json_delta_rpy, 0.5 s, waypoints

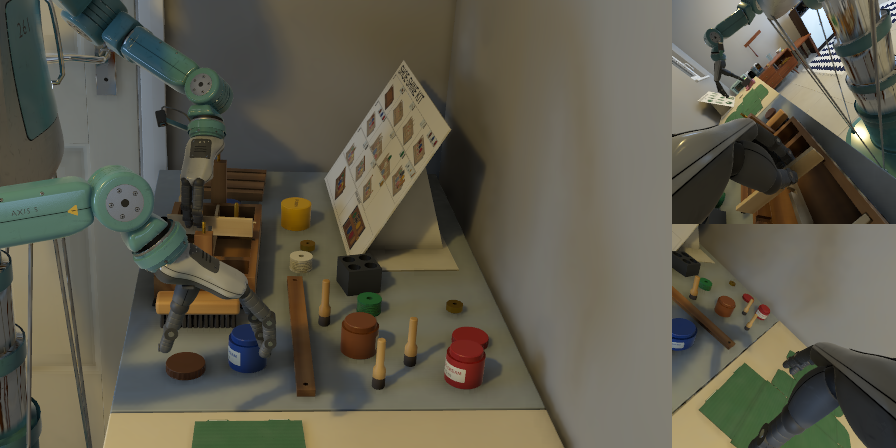R 386 -369 164, 0 0 -100, 100 0 0, 96, tips 15 -12 123, 24 105 124, 6 106 125. L 336 165 87, 0 -5 -100, 5 100 -5, 1, tips 15 -39 124, 24 -55 126, 6 -56 125. Base. Camera 415 -1410 800, 9 91 -41, 100 -8 5

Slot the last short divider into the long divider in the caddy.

{"right": {"index": {"index_x": -0.8, "index_y": 0.1, "index_z": 0.0}, "middle": {"middle_x": -0.1, "middle_y": 0.0, "middle_z": 0.0}}, "left": {"position": {"x": 3.3, "y": 0.7, "z": -5.0}, "rotation": {"roll": -0.5, "pitch": 0.9, "yaw": 3.4}, "grip": 0.00, "thumb": {"thumb_x": 2.6, "thumb_y": -13.1, "thumb_z": -4.8}, "index": {"index_x": -1.5, "index_y": 6.9, "index_z": -2.4}, "middle": {"middle_x": 0.0, "middle_y": 4.5, "middle_z": -1.7}}, "base": {"forward": 0.3, "left": 0.0, "turn_left": 0.0}}
